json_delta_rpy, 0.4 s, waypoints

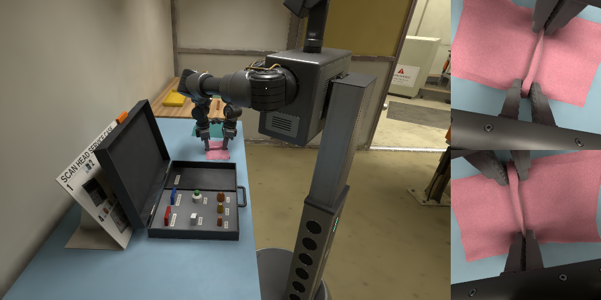R 463 -81 18, 13 12 -98, 70 -72 0, 3. L 528 -21 18, -12 -12 -99, -70 71 0, 16. Base. Camera -294 965 697, 51 -72 -47, -80 -60 3

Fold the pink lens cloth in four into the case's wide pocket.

{"right": {"position": {"x": -0.3, "y": -0.2, "z": 0.1}, "rotation": {"roll": 0.0, "pitch": 0.3, "yaw": -0.1}, "grip": 0.00}, "left": {"position": {"x": 5.9, "y": 6.3, "z": -0.2}, "rotation": {"roll": 0.0, "pitch": 0.0, "yaw": -0.2}}}
